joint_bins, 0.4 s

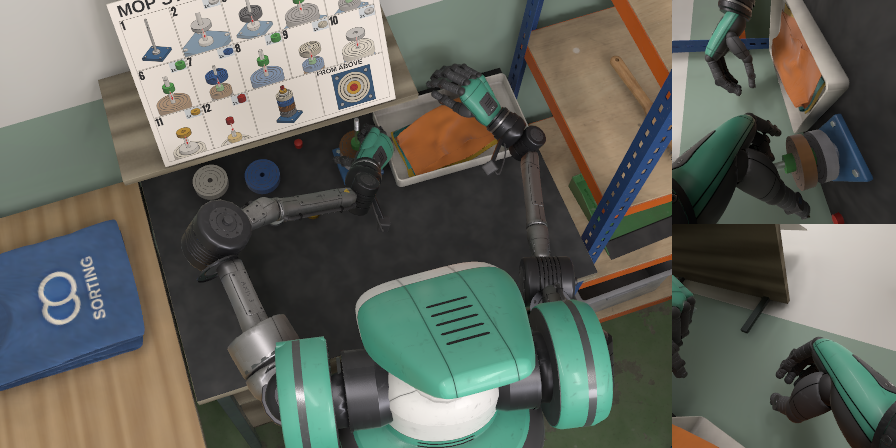R joints 46 5 5 46 115 -58 -104, 710 -119 134, 62 71 -34, 27 21 94, 20, tips 15 29 124, 21 64 125, 4 65 125, -12 64 122, -28 67 109. L joints 105 25 -124 98 17 -49 43, 623 53 91, 67 40 -62, -52 86 -1, 68, tips 15 10 124, 15 -103 124, 6 -43 74, -10 -40 66, -22 -39 59. Torso joints 247. Base. Camera -278 143 1709, 41 -1 -91, -12 -99 -4

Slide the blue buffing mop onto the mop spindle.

128 128 128 128 128 128 128 54 128 128 128 128 128 128 128 128 128 128 128 128 128 128 128 132 129 132 149 132 108 129 180 128 128 128 128 128 128 128 128 128 128 128 128 128 128 128 128 128 128 128
